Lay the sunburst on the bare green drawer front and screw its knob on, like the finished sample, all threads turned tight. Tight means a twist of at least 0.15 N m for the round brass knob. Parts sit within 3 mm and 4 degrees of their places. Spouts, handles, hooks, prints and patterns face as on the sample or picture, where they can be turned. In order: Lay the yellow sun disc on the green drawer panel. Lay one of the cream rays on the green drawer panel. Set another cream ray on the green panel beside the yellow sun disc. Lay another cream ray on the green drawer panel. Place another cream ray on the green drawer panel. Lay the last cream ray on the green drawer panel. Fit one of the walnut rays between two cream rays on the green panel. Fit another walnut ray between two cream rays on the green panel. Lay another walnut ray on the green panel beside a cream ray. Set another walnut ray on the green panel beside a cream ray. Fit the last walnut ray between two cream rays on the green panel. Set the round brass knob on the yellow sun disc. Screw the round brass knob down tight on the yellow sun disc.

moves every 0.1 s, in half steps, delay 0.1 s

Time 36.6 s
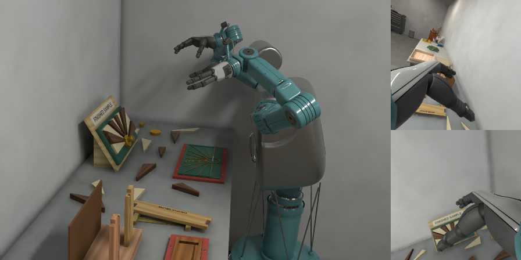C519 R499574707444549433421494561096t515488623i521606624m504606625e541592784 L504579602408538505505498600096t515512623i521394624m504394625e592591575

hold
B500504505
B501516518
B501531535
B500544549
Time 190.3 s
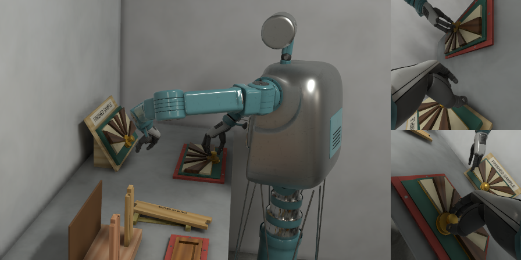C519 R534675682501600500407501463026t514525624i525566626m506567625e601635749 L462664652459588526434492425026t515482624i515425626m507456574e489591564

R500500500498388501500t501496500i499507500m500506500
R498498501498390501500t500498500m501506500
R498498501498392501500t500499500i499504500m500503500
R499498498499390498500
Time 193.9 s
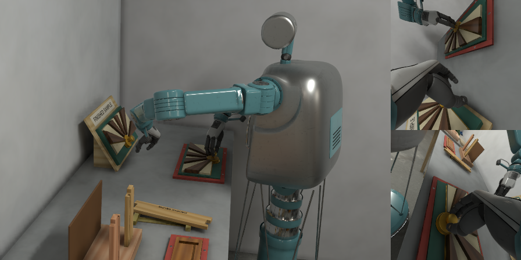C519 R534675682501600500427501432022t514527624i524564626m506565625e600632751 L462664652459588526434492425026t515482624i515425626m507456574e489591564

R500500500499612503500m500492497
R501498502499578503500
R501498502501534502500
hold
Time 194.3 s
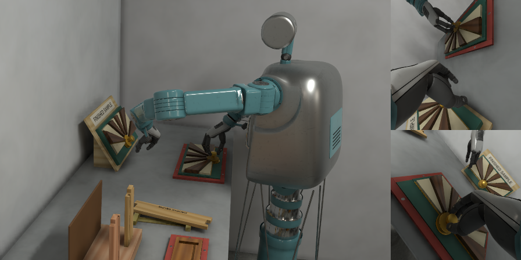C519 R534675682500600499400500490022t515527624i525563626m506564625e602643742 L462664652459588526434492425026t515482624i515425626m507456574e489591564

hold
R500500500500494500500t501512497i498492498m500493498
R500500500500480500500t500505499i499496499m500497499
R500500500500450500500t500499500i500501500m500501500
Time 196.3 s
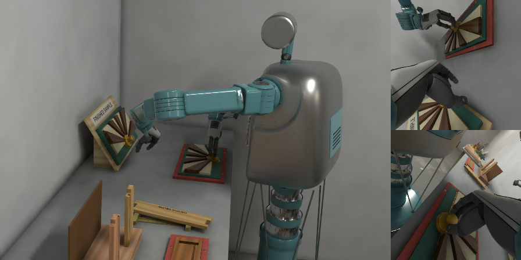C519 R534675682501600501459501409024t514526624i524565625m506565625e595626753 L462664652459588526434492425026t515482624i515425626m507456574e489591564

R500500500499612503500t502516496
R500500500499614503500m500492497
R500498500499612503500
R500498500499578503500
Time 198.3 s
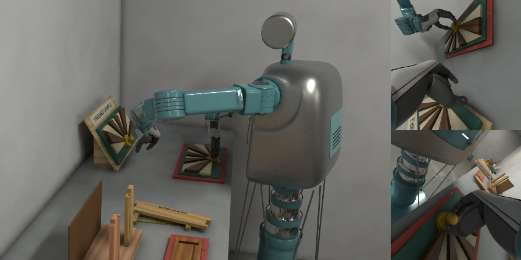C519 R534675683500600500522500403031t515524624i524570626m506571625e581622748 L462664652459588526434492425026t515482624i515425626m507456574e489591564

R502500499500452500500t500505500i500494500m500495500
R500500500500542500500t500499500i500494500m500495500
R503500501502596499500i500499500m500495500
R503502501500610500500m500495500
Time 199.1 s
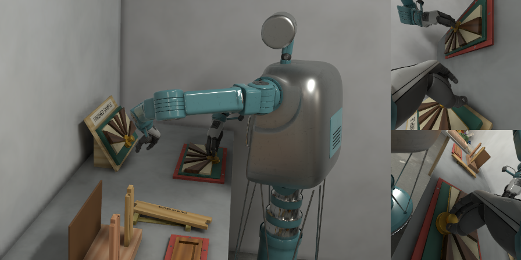C519 R534675682501600500436501423022t514527624i524564626m507566625e598630752 L462664652459588526434492425026t515482624i515425626m507456574e489591564

R500500500501612502500t502516496m499491497
R498500501499614503500i499491497
R499498503499586503500
R501498502501542502500
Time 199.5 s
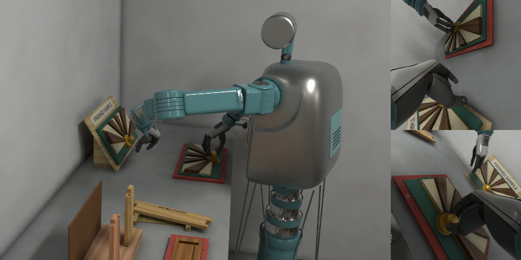C519 R534675682500600499401500487022t514528624i524563625m506565625e603643742 L462664652459588526434492425026t515482624i515425626m507456574e489591564

hold
hold
R501498502500498500500t503515496m500492497
R500498500500492500500t501507499i499496499m500496499
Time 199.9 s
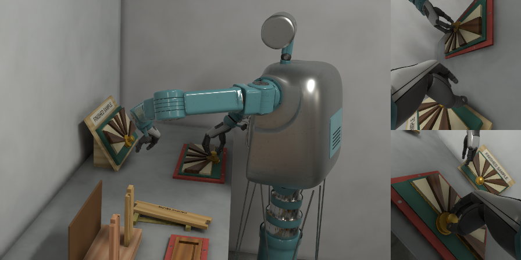C519 R534675682500600500400500492022t514528624i525564625m506565625e603644740 L462664652459588526434492425026t515482624i515425626m507456574e489591564

R500500500500480500500t500499500i499500500m499500500
R500500500502450499500i500501500m500501500
R501500502502420499500t500499500i500502500m500502500
R501500502500400500500t499498500i500502500m500503500
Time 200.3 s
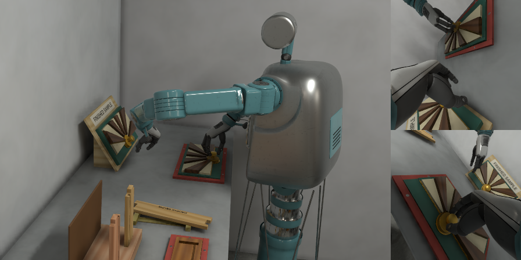C519 R534675682500600501409501458026t515526625i525566626m506567626e603638747 L462664652459588526434492425026t515482624i515425626m507456574e489591564

R500500500497392499500t499497500i500503500m500504500
R500500500497390499500t500496500i500506500m500504500
R498498501497392499500
R497498499498390501500i499503500
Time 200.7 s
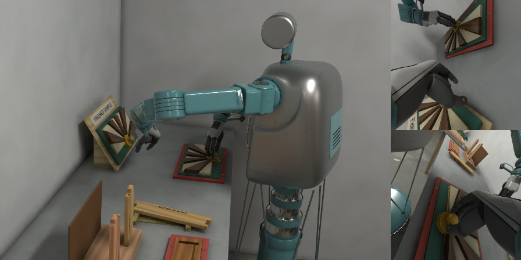C519 R534675683500600501466501406034t514522625i525571626m506571626e593625753 L462664652459588526434492425026t515482624i515425626m507456574e489591564

R499498498500388500500t501504500i499496500m501497500
R499498498500388500500t501507500i499493500m501494500
R499498498499398498500
R500500500499470498500t500505500i500493500m500494500
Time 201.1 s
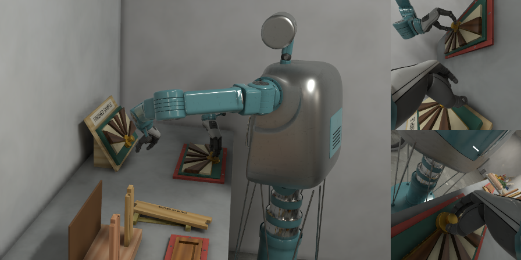C519 R534675682500600500543500410026t516526625i523566626m507567626e576622745 L462664652459588526434492425026t515482624i515425626m507456574e489591564

R502500499500556500500t499500500i500498500m500494500
R503500501501602502500t499502499i500498499m500498499
R501502502501612502500t501509498i500496498m499497498
R498502501500610500500t503515496i499493498m499494497
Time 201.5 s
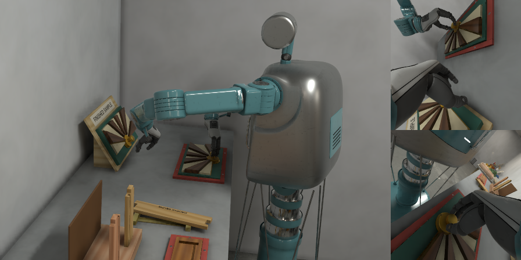C519 R534675682500600501487501401024t514526625i524564625m507566626e589624752 L462664652459588526434492425026t515482624i515425626m507456574e489591564

R500500500498608501500t504518495i499492498m499491496e571534509
R500500500498610501500e566556486
R500500500500612500500i498492498
R500500500500614500500t505516496
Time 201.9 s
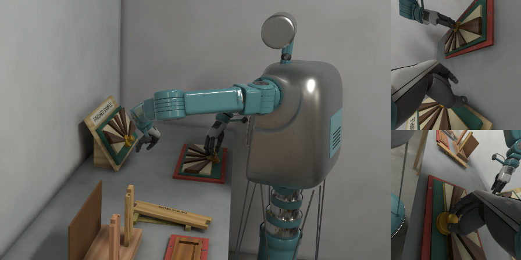C519 R534675682501600500420501440021t512528624i524563625m506566625e602634750 L462664652459588526434492425026t515482624i515425626m507456574e489591564

R498500501501612502500t507516496
R498498504501578502500
R498498504501534502500t512516496m499489496
hold
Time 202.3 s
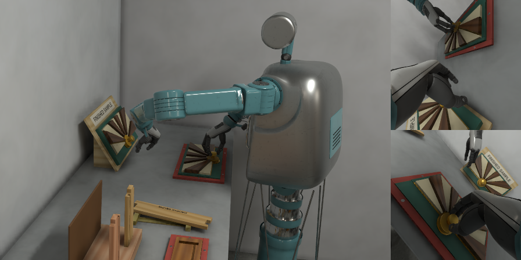C519 R534675682500600500400500491021t508529624i524562625m507566626e603645740 L462664652459588526434492425026t515482624i515425626m507456574e489591564

Rt514516496
R500500500500500500500
hold
hold
hold
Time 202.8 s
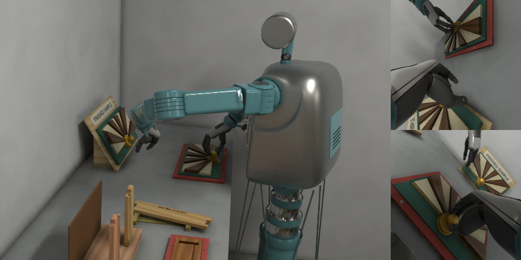C519 R534675682500600499400500490021t509529624i524562625m506566626e604645740 L462664652459588526434492425026t515482624i515425626m507456574e489591564

Rt513516496
R499500503500496500500t507507499i499497499m500495498
R499498505502488499500t500499500i500501500m500500501
R499498505502484499500m500501500
R499498505500484500500t500498500i500501500m500502500
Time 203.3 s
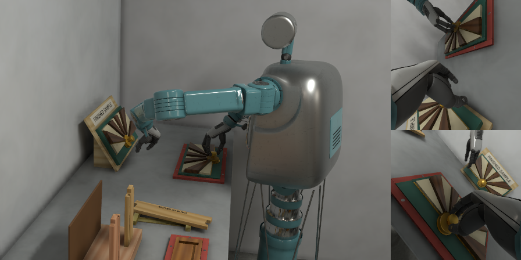C519 R534675682500600500401500483023t509527624i525564626m506567626e603643742 L462664652459588526434492425026t515482624i515425626m507456574e489591564

R499500503500484500500t500498500i500502500m500502499
R499496503501484502500t500497500i499503500m500503500
R499482503500488500500t503492500i500511499m500508499
R498462504t504492500i499513499m500507500
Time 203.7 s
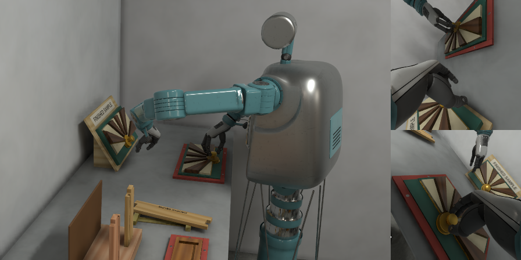C519 R534674683500600500404500472029t509525624i524567626m506570626e603640745 L462664652459588526434492425026t515482624i515425626m507456574e489591564

R496444512t505494501i499510500
R493434523i499503500
R487440545t503499500i500499500
R482454567i500498500
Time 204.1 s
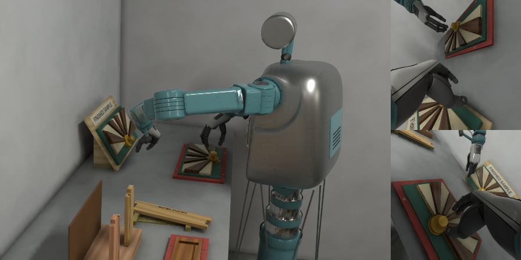C519 R533662686500600500404500471044t514517625i523578625m506576625e600634749 L462664652459588526434492425026t515482624i515425626m507456574e489591564

R478474579
R477490582
R480498571
R484500554
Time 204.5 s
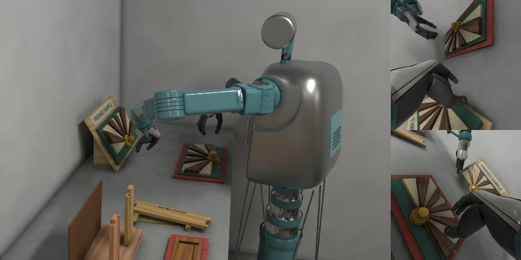C519 R528657703500600500404500471044t515518624i524576625m506576625e605627756 L462664652459588526434492425026t515482624i515425626m507456574e489591564

R491500531
hold
hold
hold
